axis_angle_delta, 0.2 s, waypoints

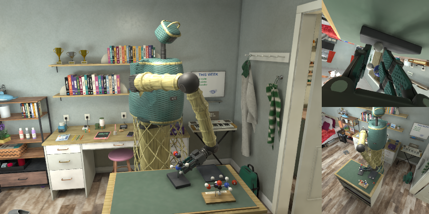R 543 -132 71, -3 -91 -41, 100 -3 0, 29. Camera 1572 -811 769, -86 44 -25, 46 89 -1

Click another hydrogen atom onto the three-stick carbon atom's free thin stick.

position: -0.1 -1.0 -0.4
